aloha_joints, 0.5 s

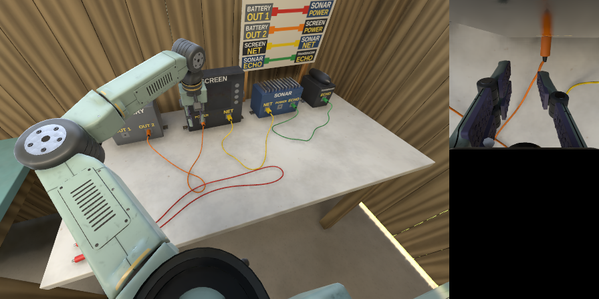R joints -38 101 80 91 87 93 126, 799 -83 907, 18 1 -98, 0 -100 -1, 32. Torso joints 591. Base. Head -17 47. Camera 232 -24 1321, 66 -20 -73, -30 -95 0
[-0.659, 1.767, 1.405, 1.592, 1.518, 1.630, 2.197, 0.26, 0.591, 0.000, 0.000, 0.000, -0.301, 0.812]

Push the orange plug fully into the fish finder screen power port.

[-0.582, 1.752, 1.420, 1.553, 1.558, 1.611, 2.163, 0.26, 0.591, 0.000, 0.000, 0.000, -0.300, 0.812]
